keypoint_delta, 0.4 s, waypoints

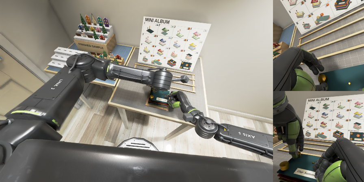R 163 485 274, -61 66 44, 25 -37 90, 0, tips 21 44 80, 17 49 125, 6 44 74, -10 40 66, -22 39 60. L 97 473 333, 1 100 0, 10 0 -100, 25, tips 15 -27 124, 24 -67 126, 6 -67 125, -9 -40 66, -21 -39 59. Base. Head 5 57. Camera 548, 0 83 55, 100 0 0

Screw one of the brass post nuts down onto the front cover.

R500503501501500498501501498t500500500i499500499m500500500r500500500l500500500 L501501499506500513490500490t500494499i500505500m500504500r499500499l500500499 B500500500
